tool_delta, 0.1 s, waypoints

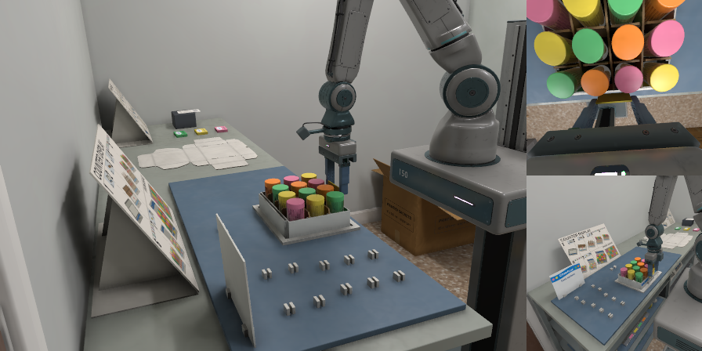R 167 382 1018, 0 100 0, -32 0 95, 60. Camera 467, -2 32 95, 100 5 0

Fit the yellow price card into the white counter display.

R500501506500501500498
